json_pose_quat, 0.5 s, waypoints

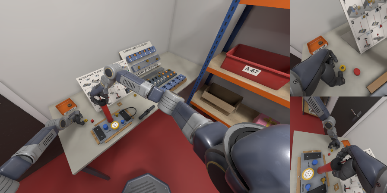R 582 95 997, 0 -1 -100, 29 96 -1, 39, tips 15 19 124, 23 73 125, 6 73 125, -10 40 62, -21 39 56. L 647 286 783, 8 -33 -94, -97 -24 0, 20, tips 17 -22 106, 17 -71 107, 7 -43 74, -10 -40 66, -21 -39 60. Base. Camera 110 -24 1499, 64 -21 -74, -31 -95 0
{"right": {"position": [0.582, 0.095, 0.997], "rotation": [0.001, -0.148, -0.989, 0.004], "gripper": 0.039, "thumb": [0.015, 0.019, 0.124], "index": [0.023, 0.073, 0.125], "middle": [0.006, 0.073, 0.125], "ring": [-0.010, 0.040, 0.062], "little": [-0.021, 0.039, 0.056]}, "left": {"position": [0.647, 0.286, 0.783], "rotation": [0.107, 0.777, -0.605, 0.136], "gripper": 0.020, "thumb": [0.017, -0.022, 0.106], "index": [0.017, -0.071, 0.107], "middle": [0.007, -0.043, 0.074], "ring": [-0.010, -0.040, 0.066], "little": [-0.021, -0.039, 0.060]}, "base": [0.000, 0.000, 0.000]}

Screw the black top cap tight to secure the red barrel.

{"right": {"position": [0.583, 0.096, 0.997], "rotation": [0.002, -0.366, -0.931, 0.004], "gripper": 0.024, "thumb": [0.018, 0.049, 0.116], "index": [0.022, 0.058, 0.122], "middle": [0.006, 0.056, 0.120], "ring": [-0.010, 0.041, 0.057], "little": [-0.021, 0.040, 0.052]}, "left": {"thumb": [0.017, -0.023, 0.106], "index": [0.016, -0.071, 0.107], "ring": [-0.010, -0.040, 0.065]}}
